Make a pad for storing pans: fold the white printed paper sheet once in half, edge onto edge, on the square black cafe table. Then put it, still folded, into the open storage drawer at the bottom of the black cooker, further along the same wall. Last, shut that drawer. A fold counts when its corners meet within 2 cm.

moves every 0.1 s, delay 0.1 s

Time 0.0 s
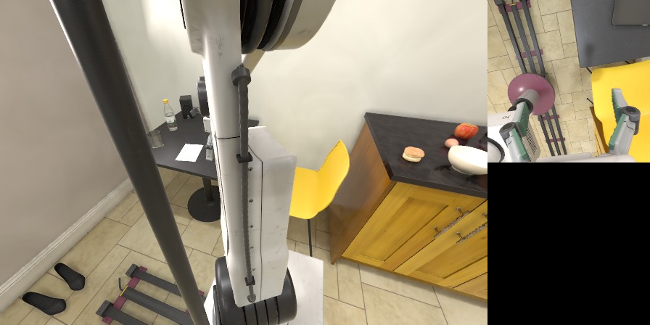C539 R473610405500600500532500595126e500493297 E429539

hold
E508501
E529504
E559508
E591513
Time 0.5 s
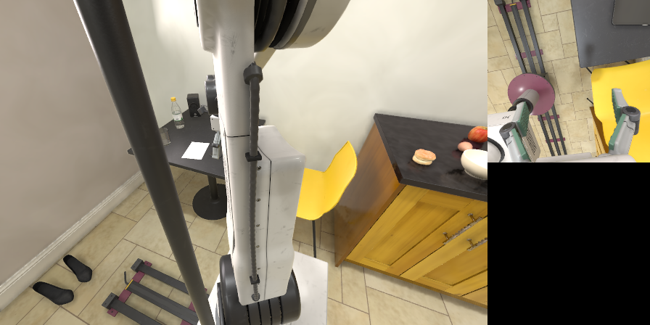C540 R485610407500600500538500592126e504493296 E432540

E619517
E640519
E651521
E652521
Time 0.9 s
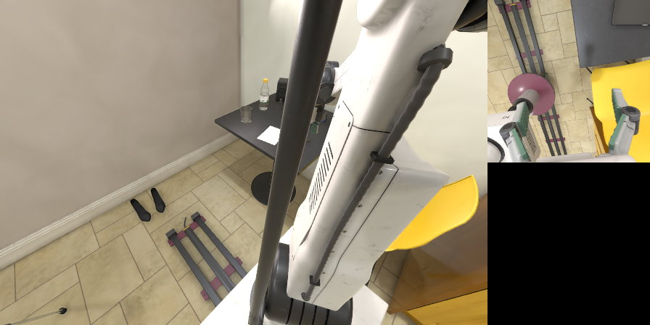C544 R574609392500600500579500562126e537491286 E462544

E642520
E622517
E594513
E560508
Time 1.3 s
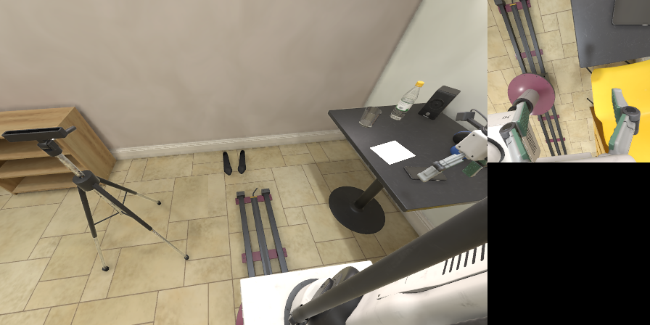C549 R652607323500600500600500506126e562490256 E496549

hold
hold
hold
hold
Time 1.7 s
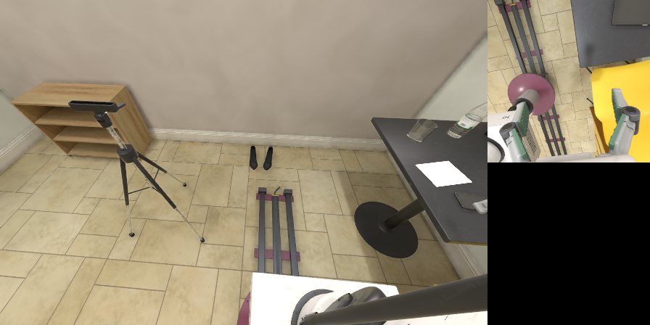C550 R664607299500600500600500491126e565489247 E505550

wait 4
R499500501 B500500499
B501500498
R498500502500499500500 B501500497
R498500502 B501500497
R497500503 B501500496
R497500504500499500500 B501500495
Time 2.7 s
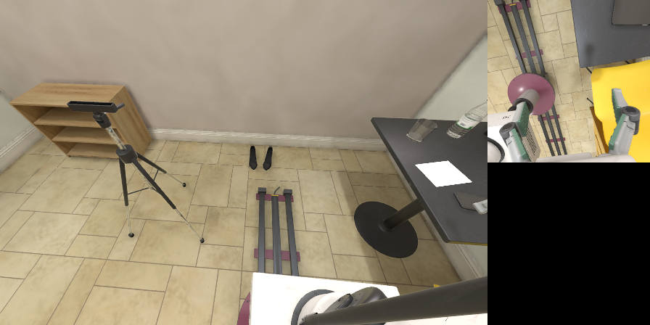C550 R664607299500600500600500492126e565489247 E505550

R497500504500498500500 B501500494
R496500504 B502500493
R495500505500498500500 B502500492
R494500506500498500500 B502500491
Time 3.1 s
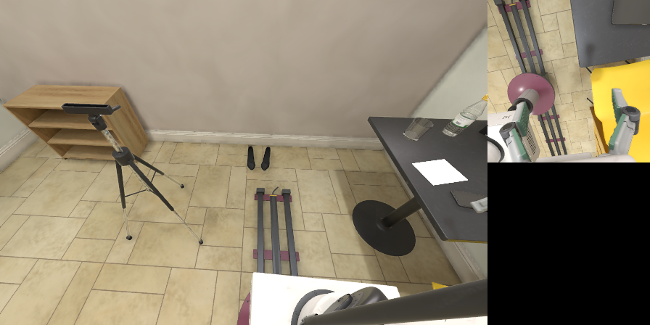C550 R663607300500600500600500493126e565489247 E505550

R494500506500497500500 B503500491
R494500507 B503500490
R493500507500497500500 B503500489
R493500507500497500500 B503500488
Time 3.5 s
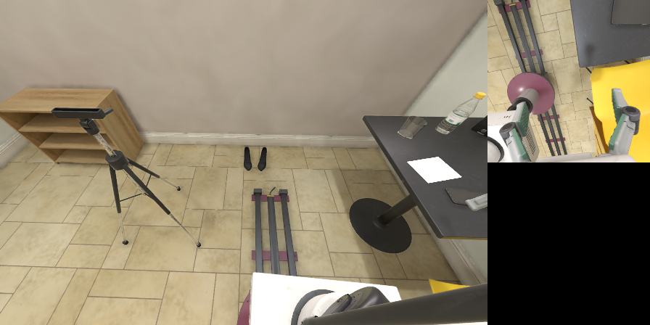C550 R661607302500600500600500496126e564489247 E505550

R492500508500497500500 B503501488
R491500509500497500500 B504501487
R490500508500497500500 B504500486
R491501509500496500500 B504500485
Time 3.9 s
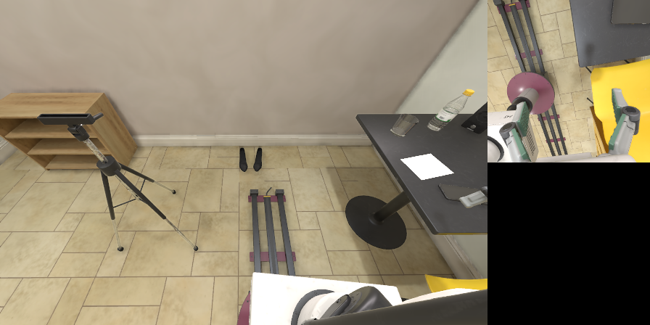C550 R658607305500600500600500499126e563489247 E505550

R489500509500496500500 B504500485
R489500510500496500500 B504501484
R489500510500496500500 B505501483
R488499509500495500500 B505500483
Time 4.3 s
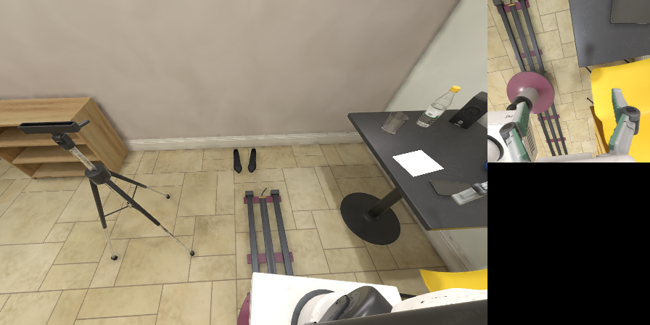C550 R655607308500600500600500504126e562489246 E505550

R489500510500495500500 B505501482
R487500510500495500500 B505501482
R487500511500495500500 B505501481
R488501511500495501500 B505501480
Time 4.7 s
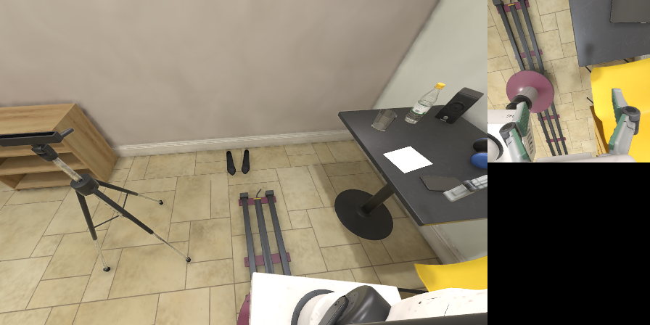C550 R651607311500600500600500509126e561489246 E505550

R485499510500495500500 B506501480
R487500511500495500500 B506502480
R484500511500494500500 B506502479
R484500510500494500500 B506501478
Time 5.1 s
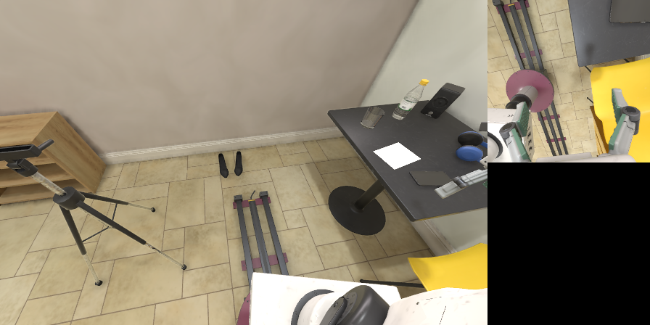C550 R647607314500600500599500515126e559489246 E505550

R485501510500494501500 B506501478
R484500510500494500500 B506502478
R484500511500494500500 B507503477
R484500511500494500500 B507502477
